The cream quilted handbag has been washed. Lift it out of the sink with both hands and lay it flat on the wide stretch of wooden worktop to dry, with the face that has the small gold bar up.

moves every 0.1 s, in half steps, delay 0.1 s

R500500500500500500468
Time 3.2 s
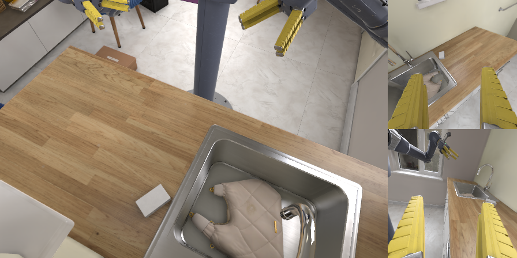C561 R436636437586507450450492414110e401686531 L546606377430550449444507583110e662620411

R509502490500500504500 L504506492502498499500
R521506475497500510500 L510516481504496500500
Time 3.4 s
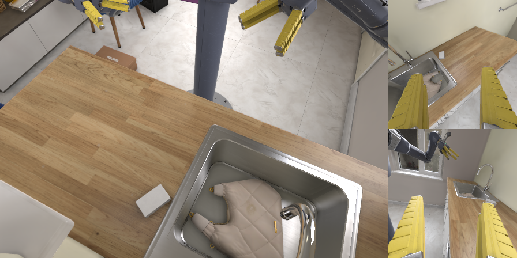C561 R437636437586507450450492414110e401686531 L546606377430550449444507583110e662620411

R535510461497500514500 L517526470507494502500
R544512452496502518500 L520530463510492503500
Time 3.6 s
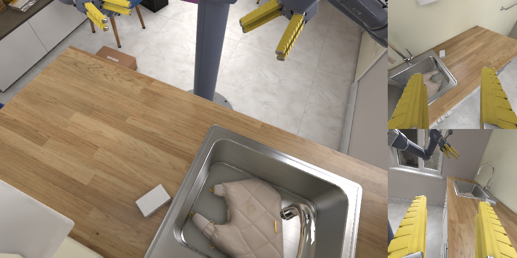C561 R439636433586510450451488414095e400686529 L547609374431551449442505582110e662621412

R552514440496502523500 L524538455511490502500
R561516430495502527500e491490424 L529546446514488503500
